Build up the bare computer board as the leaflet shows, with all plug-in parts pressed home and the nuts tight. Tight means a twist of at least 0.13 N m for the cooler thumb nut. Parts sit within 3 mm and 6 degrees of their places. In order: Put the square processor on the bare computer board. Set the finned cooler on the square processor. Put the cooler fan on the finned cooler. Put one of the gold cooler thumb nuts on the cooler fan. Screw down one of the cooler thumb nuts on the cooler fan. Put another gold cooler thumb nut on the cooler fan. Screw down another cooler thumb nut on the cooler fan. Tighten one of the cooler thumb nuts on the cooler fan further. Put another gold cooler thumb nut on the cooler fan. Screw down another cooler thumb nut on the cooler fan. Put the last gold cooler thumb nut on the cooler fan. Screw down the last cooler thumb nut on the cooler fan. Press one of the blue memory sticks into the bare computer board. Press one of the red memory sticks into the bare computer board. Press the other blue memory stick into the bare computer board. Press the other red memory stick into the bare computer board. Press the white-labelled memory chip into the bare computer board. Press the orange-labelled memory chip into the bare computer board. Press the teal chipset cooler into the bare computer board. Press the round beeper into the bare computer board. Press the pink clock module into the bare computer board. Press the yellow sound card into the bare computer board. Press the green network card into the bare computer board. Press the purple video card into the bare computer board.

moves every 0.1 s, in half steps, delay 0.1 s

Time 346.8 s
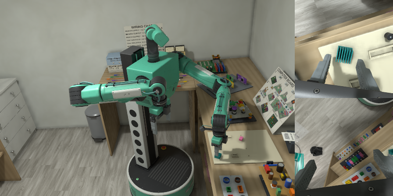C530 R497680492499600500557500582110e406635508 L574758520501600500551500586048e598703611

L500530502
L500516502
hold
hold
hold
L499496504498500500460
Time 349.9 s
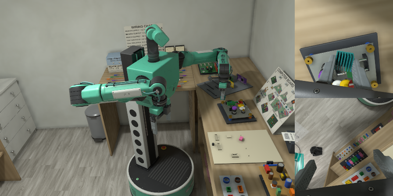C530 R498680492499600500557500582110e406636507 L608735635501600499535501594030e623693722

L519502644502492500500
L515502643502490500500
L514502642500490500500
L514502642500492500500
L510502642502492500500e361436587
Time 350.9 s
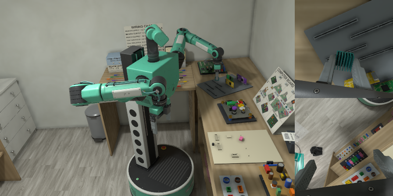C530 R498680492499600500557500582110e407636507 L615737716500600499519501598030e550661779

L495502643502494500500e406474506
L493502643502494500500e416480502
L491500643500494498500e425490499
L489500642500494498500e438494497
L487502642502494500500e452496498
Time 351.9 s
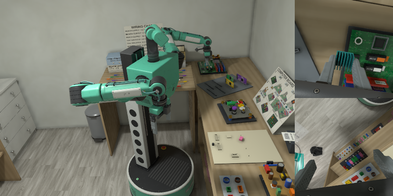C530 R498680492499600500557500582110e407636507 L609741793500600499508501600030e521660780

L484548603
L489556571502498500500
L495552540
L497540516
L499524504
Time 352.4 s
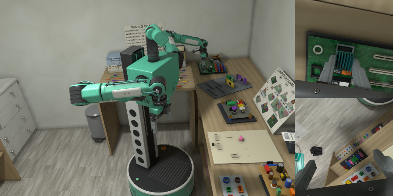C530 R498680493499600500557500582110e407636507 L606753810500600499506501600030e524665781

L500510500
hold
hold
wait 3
L499498496
L497498495
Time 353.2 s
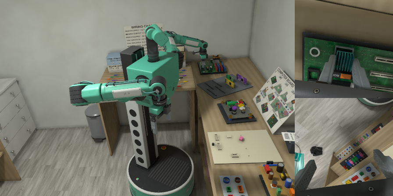C530 R498680493499600500557500582110e407635507 L606756811500600500506500600030e525667781

hold
hold
hold
L498504500
L498508500498500498500
L498510500
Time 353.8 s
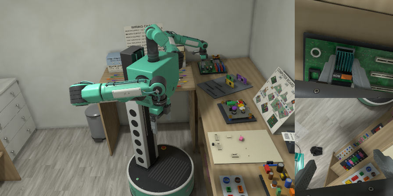C530 R498680493499600500557500582110e407635507 L606757810500600500506500600030e524667781

L498508500
L500508500
L500508500
L498506498
hold
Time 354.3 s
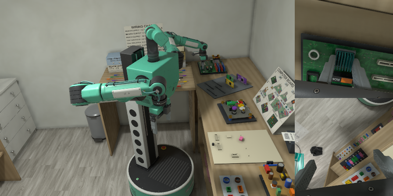C530 R498680492499600500557500582110e407635507 L606759810501600499506501600030e525668782

hold
L498510500
L498516500
L498524500
L498530500
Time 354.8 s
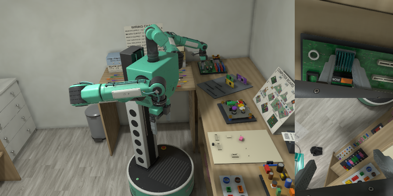C530 R497680492499600500557500582110e407635507 L606759810502600500506500600030e525669782

L498530498
hold
hold
L498518498
L498508498
L498502498
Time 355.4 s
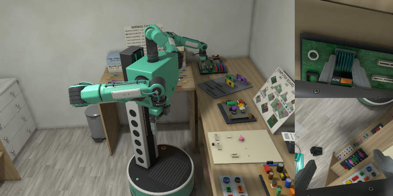C530 R497680492499600500557500582110e407636507 L606759810502600500506500600030e525668782

L498496498
hold
L498494498
hold
hold
L498494498500500502518
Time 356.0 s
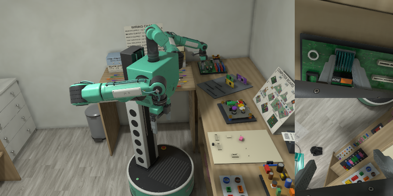C530 R498680493499600500557501582110e407635507 L606759810502600500506500600030e524668782

hold
hold
hold
L498490498
L499472496
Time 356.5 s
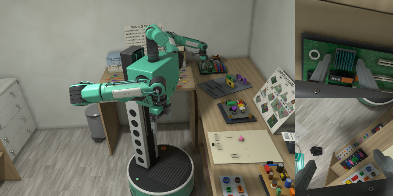C530 R498680492499600500557500582110e407635507 L606758810501600499506500600048e525668781

L503452482
L507436461e485476495
L514436433
L519446404
L522462386
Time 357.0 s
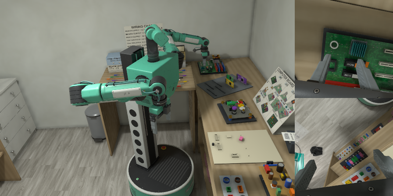C530 R497680493499600500557500582110e407635507 L609743796501600500506500600048e521660780

L521478378
L520488374e520490500
L519494371e524498502
L515498371
L513498370
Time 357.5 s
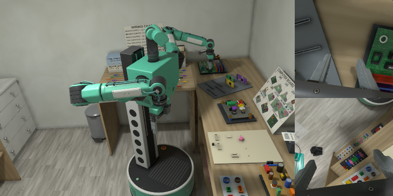C530 R498680492499600500557500582110e407635507 L614740762501600500506500600048e527657780

L510498372
L508498372e554512503
L506498373e565520501
L504496373e573520499
L500498372e584524495
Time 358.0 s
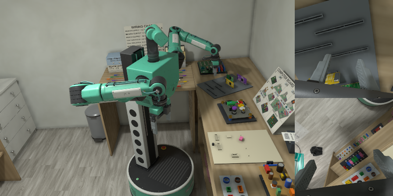C530 R498680492499600500557500582110e407636507 L616739727501600500506500600048e544659780

L498498372
L496496373
L494496373
L492498373498502502500
L488498372
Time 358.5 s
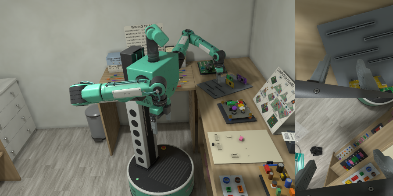C530 R498680492499600500557500582110e407635507 L616739692501600500507500600048e573669773

L486496374
L482496373
L481498375
L479498375e613560390
L475496374e605552378
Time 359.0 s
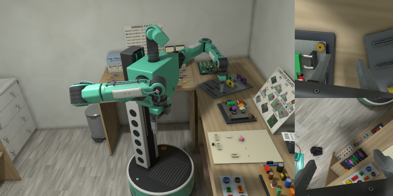C530 R498680492499600500557500582110e407636507 L612739661500600500507500600048e600682756

L473496375e594542370
L469498377500500500500
L469496377
L467496376
L463496378
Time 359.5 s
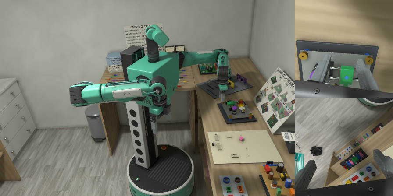C530 R498680492499600500557500582110e407636507 L604738623500600500506500600048e626696712

L460498379e530512355
L458498381e517508357
L458496381
L456496383
L454496382
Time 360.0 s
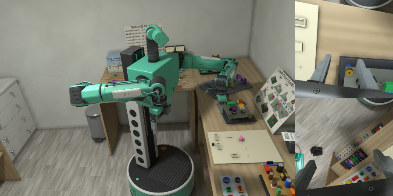C530 R498680492499600500557500582110e406636507 L593737590500600500507500600048e630699673

L451498384
L451502386
L449508387e460496379
L450518392e456498391
L452530402
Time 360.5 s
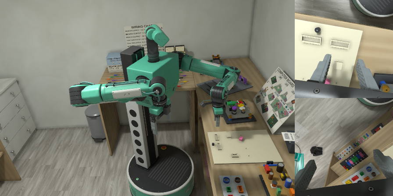C530 R497680492499600500557500582110e406636508 L580739561500600500507500600048e623700646

L461542424
L474550451
L486548473
L495540491
L500524500
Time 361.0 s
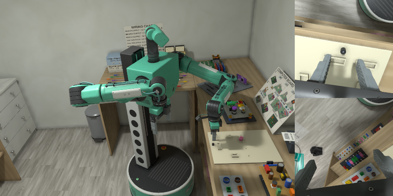C530 R498680492499600500557500582110e407636508 L572751545500600500507500600048e613705629

hold
L500500502
hold
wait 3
L499498506
hold
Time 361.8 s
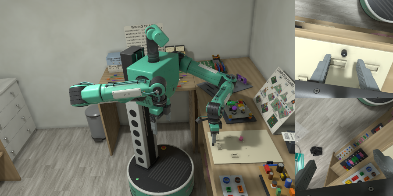C530 R497680492499600500557500582110e406636508 L572753545500600500507500600048e613706629

hold
hold
L500526502500500498482
L500552502498500498500
L499550504
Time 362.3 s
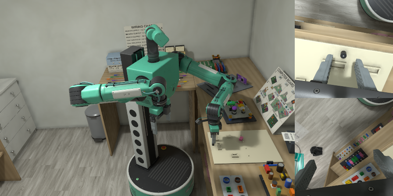C530 R497680492499600500557500582110e406636508 L572758545501600499507500600030e612709630

L501530504e498508502
hold
L500500502
hold
hold
L500498502500500500469
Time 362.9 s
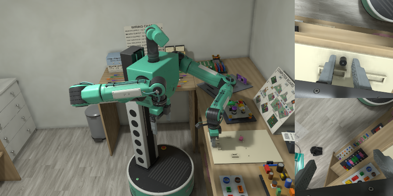C530 R497680492499600500557500582110e406636508 L572763546501600499507501600030e612710630

hold
hold
hold
L500494502
L500478502
L501458504
